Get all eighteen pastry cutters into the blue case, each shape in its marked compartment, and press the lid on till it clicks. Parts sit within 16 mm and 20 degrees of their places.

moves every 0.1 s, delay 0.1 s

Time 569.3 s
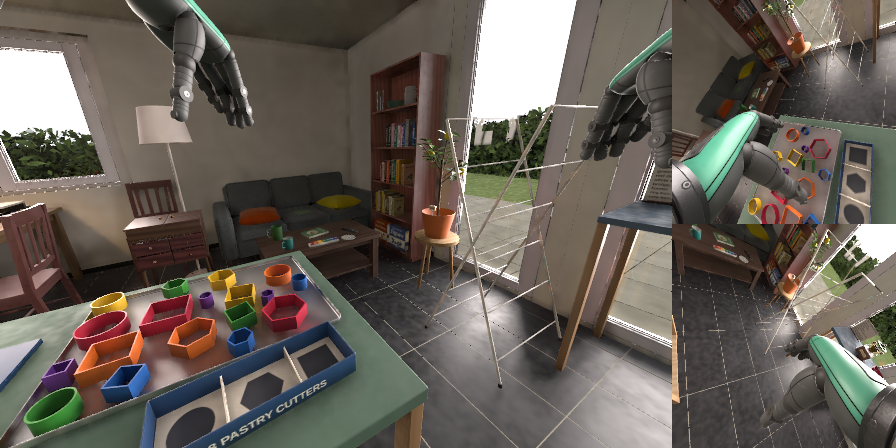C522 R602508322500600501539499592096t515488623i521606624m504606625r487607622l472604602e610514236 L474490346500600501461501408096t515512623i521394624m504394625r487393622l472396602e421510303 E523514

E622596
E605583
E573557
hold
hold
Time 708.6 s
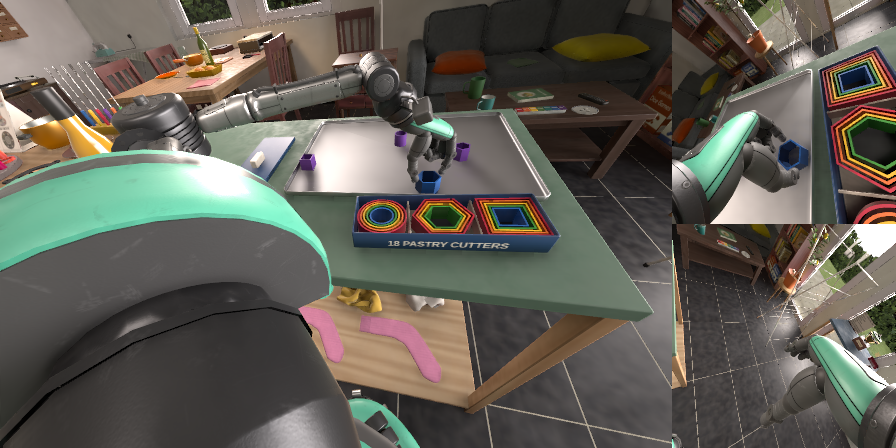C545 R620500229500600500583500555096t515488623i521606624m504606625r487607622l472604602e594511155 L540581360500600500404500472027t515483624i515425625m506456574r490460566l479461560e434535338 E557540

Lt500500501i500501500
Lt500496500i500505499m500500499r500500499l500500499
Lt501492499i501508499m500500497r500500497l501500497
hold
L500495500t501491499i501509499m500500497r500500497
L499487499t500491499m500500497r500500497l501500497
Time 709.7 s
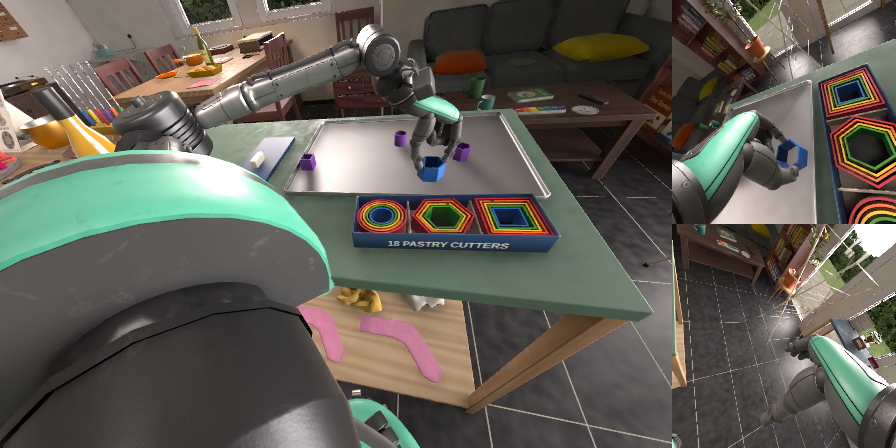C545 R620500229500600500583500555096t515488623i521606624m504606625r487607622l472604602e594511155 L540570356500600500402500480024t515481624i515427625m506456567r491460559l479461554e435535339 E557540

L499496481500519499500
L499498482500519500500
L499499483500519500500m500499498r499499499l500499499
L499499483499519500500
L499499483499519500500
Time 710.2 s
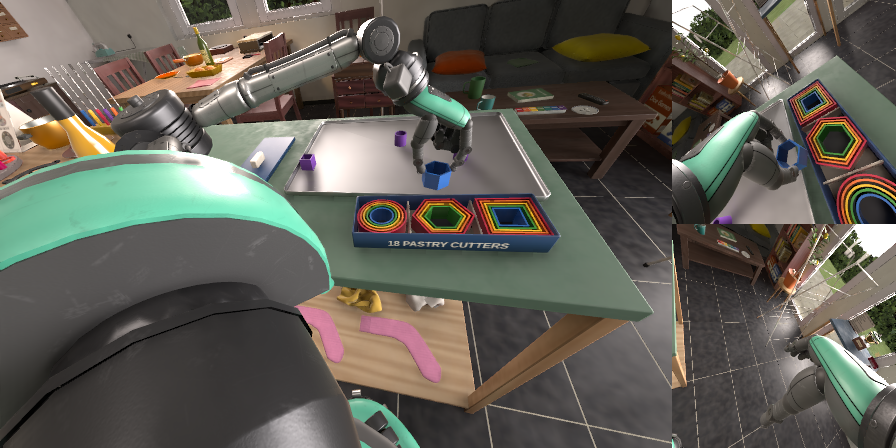C545 R620500229500600500583500555096t515488623i521606624m504606625r487607622l472604602e594511155 L539569346500600501401500515025t515481624i515427625m506456564r490459557l479460552e435536339 E557540

L499499483500519500500r500499499l500499499
L498500483500518500500
L498500483499518500500
L499501483500518500500
L499502484500517500500
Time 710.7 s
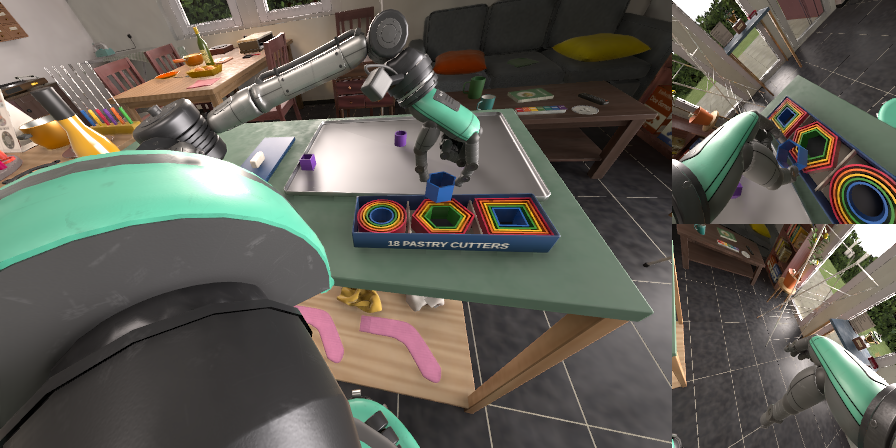C545 R620500229500600500583500555096t515488623i521606624m504606625r487607622l472604602e594511155 L539569337500600500412500548025t515481624i515427625m506455563r490458556l478458551e440541341 E557540

L499503484499514500500e508506503
L499504487499509500500
L499504491500504500500
L499503494
hold
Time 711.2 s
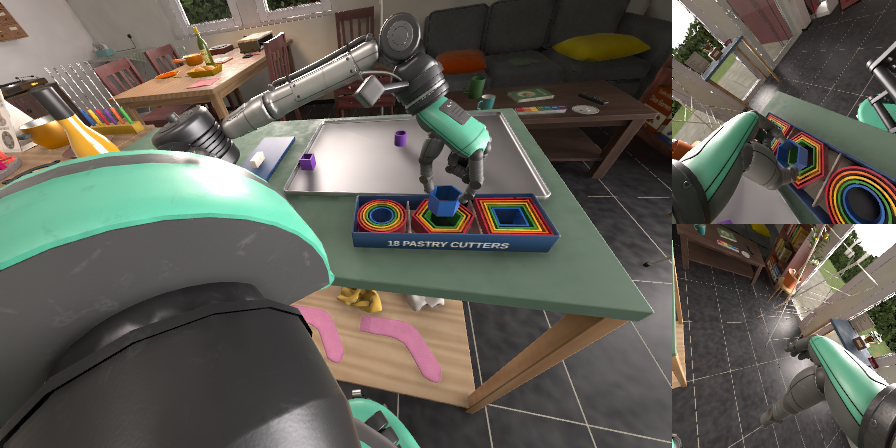C545 R620500229500600500583500555096t515488623i521606624m504606625r487607622l472604602e594511155 L538571330500600500422500563025t515481624i515427625m506455563r490458556l478458551e442543342 E557540

L500501500
hold
L500500500
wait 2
L501501499
L502504498
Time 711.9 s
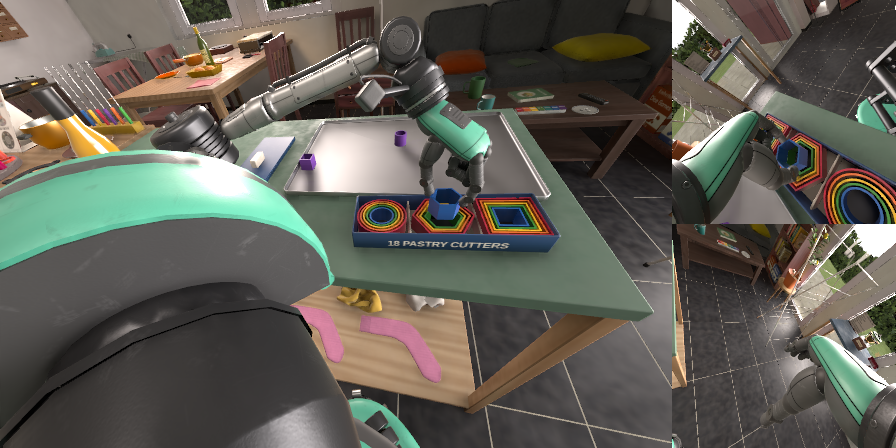C545 R620500229500600500583500555096t515488623i521606624m504606625r487607622l472604602e594511155 L539571330500600500422500562025t515481624i515427625m506455563r490458556l478458551e442543342 E557540

L501508498
L500511500
L500512500
L500512500t501493499i500506499r500499500
L500510500t500498500i500502500
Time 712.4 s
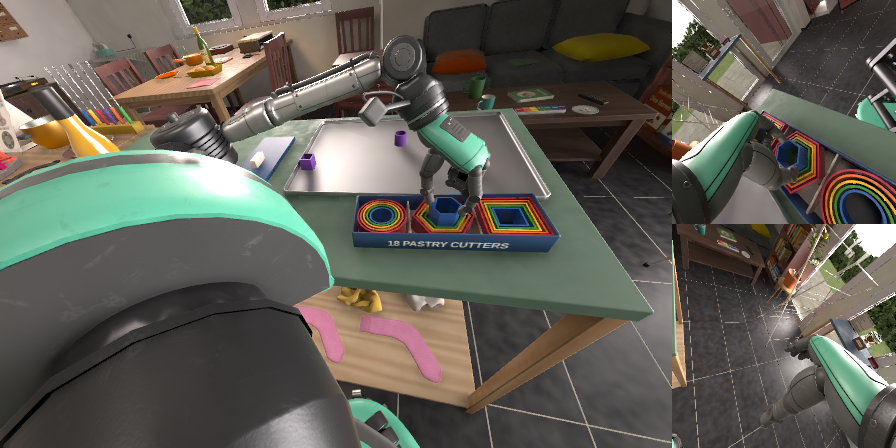C545 R620500229500600500583500555096t515488623i521606624m504606625r487607622l472604602e594511155 L539577330500600500422500562025t515481624i515427625m506455563r490458556l478458551e441543341 E557540

L500508500t500501500i500499500r500501500
Lt500502500r500501500
Lt500502500i500498500
Lt500502500i500498500
Lt500503500i500497500
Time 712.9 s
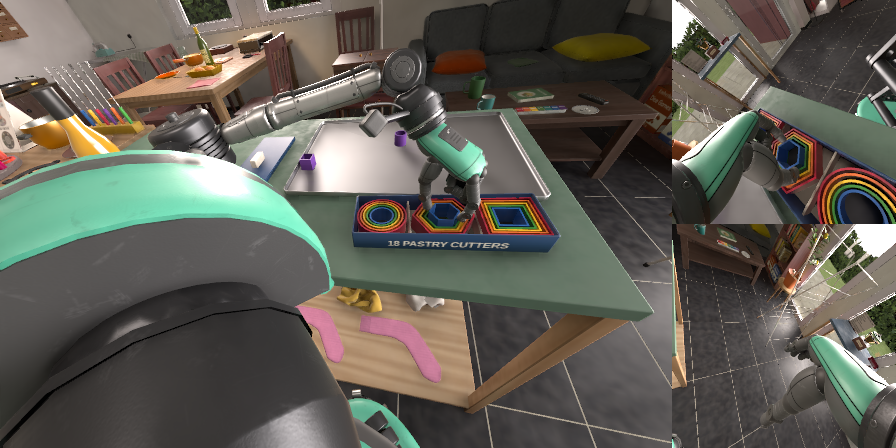C545 R620500229500600500583500555096t515488623i521606624m504606625r487607622l472604602e594511155 L539579330500600500422500562029t515483625i515424626m506455563r490459556l478458551e441543341 E557540

L500500500t500502500m500501504r500500503l500501501
Lt500501500m500500506r500501504l500502505
Lm500500506r499499505l500501504
L500498500m500500506r500501506l500501503
L500493500m500501505l501502503
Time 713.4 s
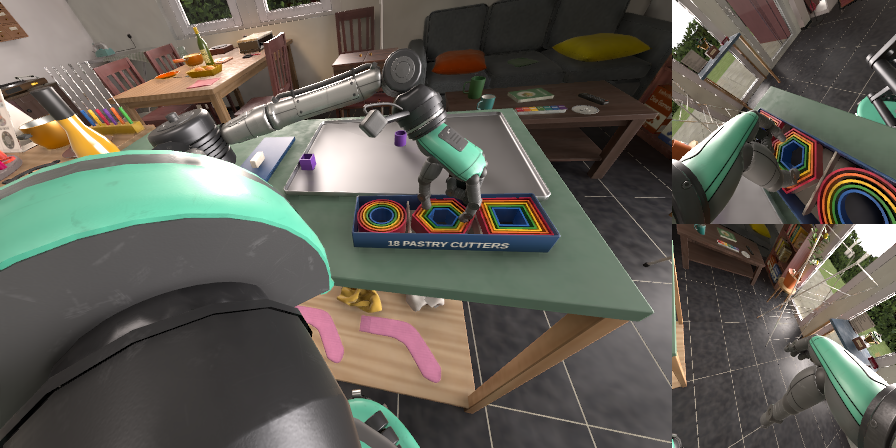C545 R620500229500600500583500555096t515488623i521606624m504606625r487607622l472604602e594511155 L539579330500600500422500562031t515485625i515422626m506456570r490459561l478460555e441543341 E557540

L502488503500498500500m500501504l501502503
L506483513500496500500t500499500m500500503r500500502
L510483521500493500500t500495500i500505500r500500502l500499503
L512489525500488500500t500494500l500499502
L512495525500484500500t500498500i500502500
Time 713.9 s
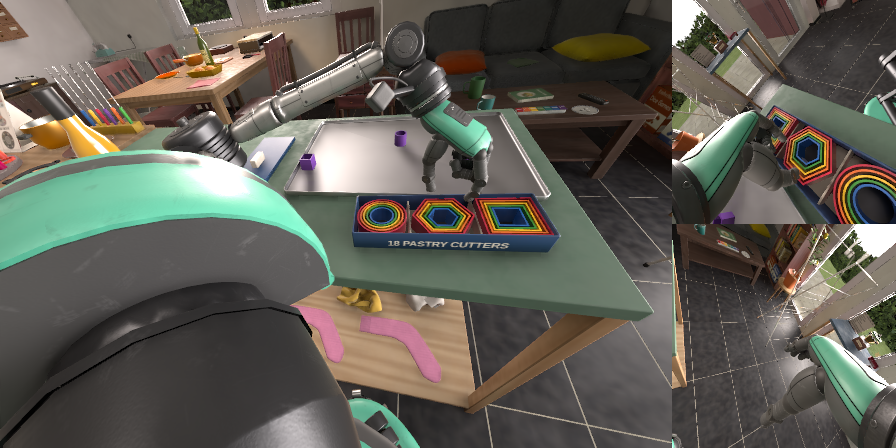C545 R620500229500600500583500555096t515488623i521606624m504606625r487607622l472604602e593511155 L543572337500600500415500553026t515482625i515425626m506456574r490460566l479461559e445546343 E557540

L512498524500482500500t500493499i500506499m500500498r500500499l500500499
L511499523501482500500t500499500i500502500m500501500r499500500l501500500
L511499522501482500500t500495499i500506499m500500499r500500499l500500499
L511499522500482500500t500501500i500498500m500500501r500500501l500500501
L511500522500482500500t500501500
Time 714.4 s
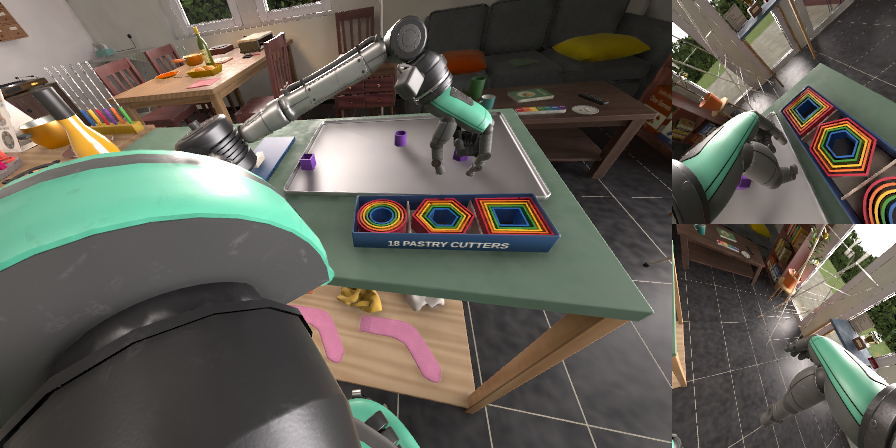C545 R620500229500600500583500555096t515488623i521606624m504606625r487607622l472604602e594511155 L549571350500600500403500523019t515477624i515430625m506457573r490460565l479461559e448548344 E557540

L511500522501482500500
L511500522501482501500
L511500522500482501500
L511500522500482500500
L511500522501482500500
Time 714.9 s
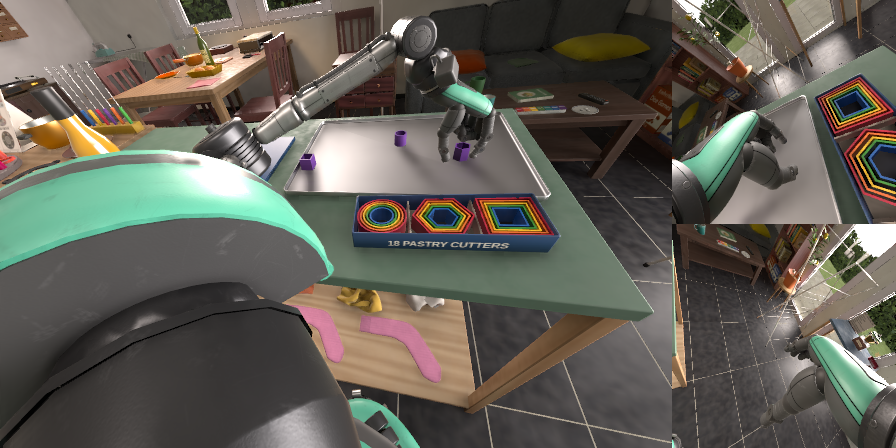C545 R620500229500600500583500555096t515488623i521606624m504606625r487607622l472604602e594511155 L555571362500600499401500489022t515479624i515427625m506456574r490460566l478461560e454550345 E557540

L511500522501482500500
L511500522501482500500
L511501522501482500500
L511502522501482500500
L512502523501483500500
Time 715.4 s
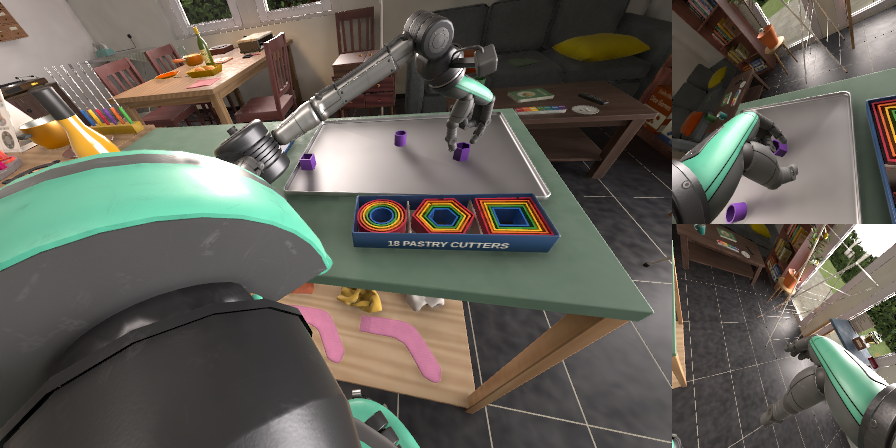C545 R620500229500600500583500555096t515488623i521606624m504606625r487607622l472604602e594511155 L560571374500600500410500457022t515479624i515427625m506456574r490460566l478461560e462553346 E557540

L512504523500484500500
L512507524500486500500
L511510522501490500500
L507510514
L503508507
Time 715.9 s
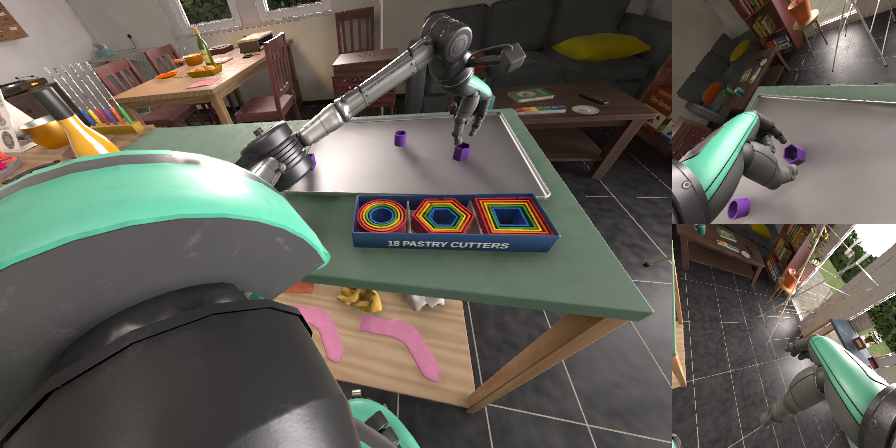C545 R620500229500600500583500555096t515488623i521606624m504606625r487607622l472604602e593511155 L566575386500600500421500439022t515479624i515427625m506456574r490460566l478461560e471555346 E557540

hold
L500502500
L500500500
hold
hold
hold
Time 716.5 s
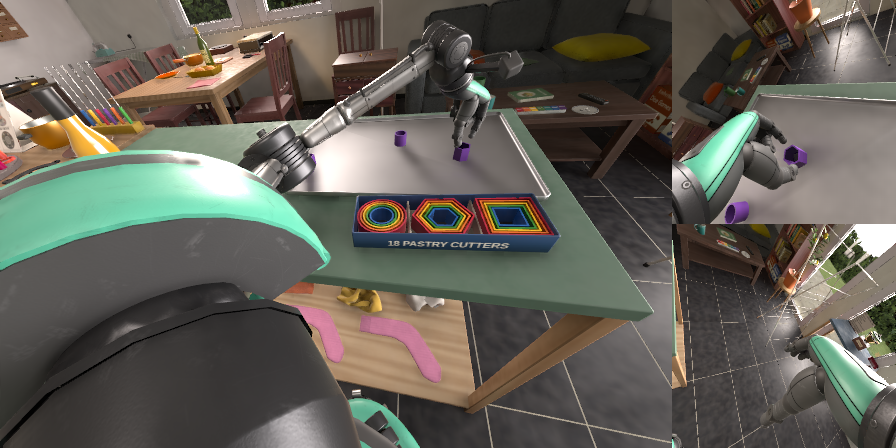C545 R620500229500600500583500555096t515488623i521606624m504606625r487607622l472604602e594511155 L566577386500600500420500439022t515479624i515427625m506456574r490460566l478461560e471555345 E557540

hold
L500506501
L500512501t500497500i500502500
L499512501t500495500i500504500
L499508501
L500504500t500496500i500504500
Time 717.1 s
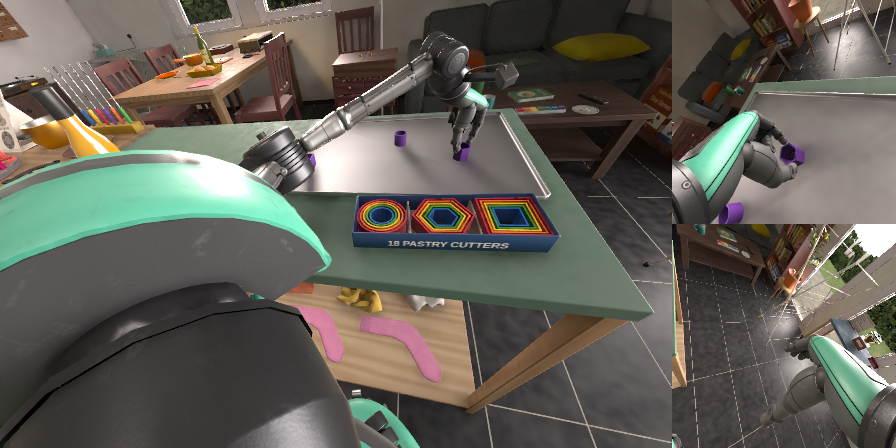C545 R620500229500600500583500555096t515488623i521606624m504606625r487607622l472604602e594511155 L566581387500600500420500439017t515475624i515430625m506456574r490460566l478461560e470556345 E557540

Lt500501500i500499500
Lt500497499i500504499r500500499l500500499
Lt501492498i501508498m500500497r500500497l501500497
L500499500
L500494500m500500497r500500497
L499487499m500500497r500500497l501499497
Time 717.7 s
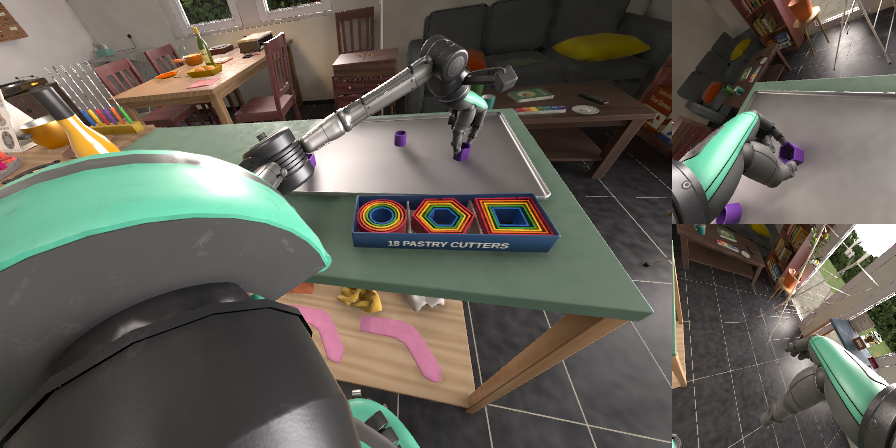C545 R620500229500600500583500555096t515488623i521606624m504606625r487607622l472604602e594511155 L566581387500600500420500439015t515474624i516431625m506456571r490460564l479461557e471556345 E557540

L498476497500501500500m500500497r500500497e501490502
L496469493500502500500m500500497r500500497e500487503
L491474482500507500500m500500497r500500497l500500498
L486485472500513500500
L485492471500517500500m500500497r500499497l500500498
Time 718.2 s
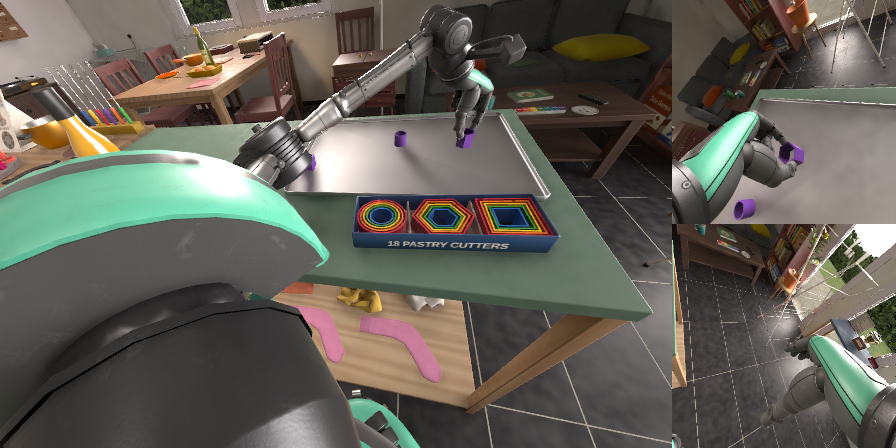C545 R620500230500600500583500555096t515488623i521606624m504606625r487607622l472604602e593511155 L564570381500600501416501445015t515474624i516431625m506456567r490460560l479460554e466552346 E557540

L486496474499519500500
L488499476499519500500
L488499477499519500500m500499498r499499499l500499499
L488500477499519500500
L488500477500519500500
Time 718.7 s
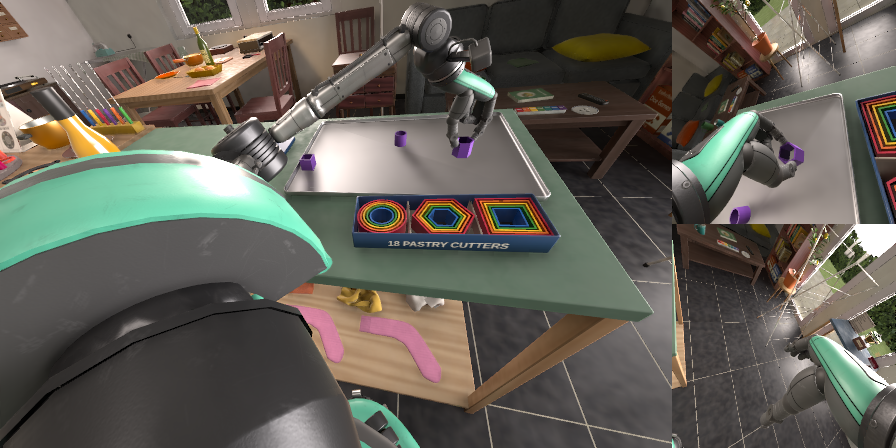C545 R620500229500600500583500555096t515488623i521606624m504606625r487607622l472604602e594511155 L557568368500600500403500476015t515474624i516431625m506456564r490459557l479460552e457551345 E557540

L488499477500518500500r500499499l500499499
L488499477499518500500
L488499477499519500500
L488499477499519500500
L488500477499519500500
